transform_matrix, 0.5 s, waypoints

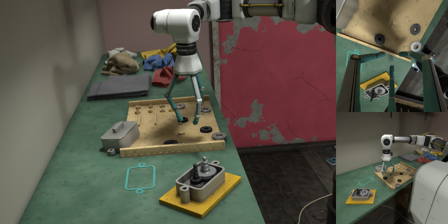R 492 -80 112, 0 1 -100, -100 6 0, 47, tips 0 -30 200, 26 15 199, -26 15 200. Base. Camera 443 1108 608, 9 -93 -37, -99 -7 -8
matrix: -0.059 -0.998 -0.001 0.492 -0.998 0.059 0.009 -0.080 -0.008 0.002 -1.000 0.112; gripper: 0.047; thumb: 0.000 -0.030 0.200; index: 0.026 0.015 0.199; middle: -0.026 0.015 0.200
base: 0.000 0.000 0.000

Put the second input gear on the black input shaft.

matrix: 0.161 -0.987 0.003 0.529 -0.987 -0.161 0.001 -0.291 -0.001 -0.003 -1.000 0.054; index: 0.027 0.015 0.199
